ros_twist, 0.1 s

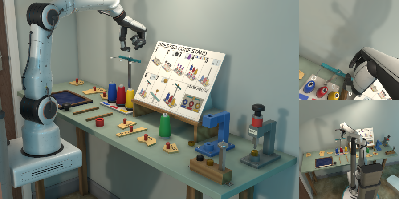R 653 164 1093, 5 1 -100, 100 -6 5, 12, tips 24 43 154, 25 91 156, 9 62 105, -14 57 94, -30 55 84. Base. Camera -618 -1506 1490, 61 74 -30, 77 -64 0

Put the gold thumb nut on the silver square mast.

twist: {linear: {x: -0.084, y: -0.002, z: 0.019}, angular: {x: 0.00, y: 0.00, z: 0.00}}
gripper: {position: 0.012}
thumb: {thumb_x: 0.000, thumb_y: 0.000, thumb_z: 0.000}
index: {index_x: 0.000, index_y: 0.000, index_z: 0.000}
middle: {middle_x: 0.000, middle_y: 0.000, middle_z: 0.000}
ring: {ring_x: 0.000, ring_y: 0.000, ring_z: 0.000}
little: {little_x: 0.000, little_y: 0.000, little_z: 0.000}
cmd_vel: {linear: {x: 0.000, y: 0.000}, angular: {z: 0.00}}
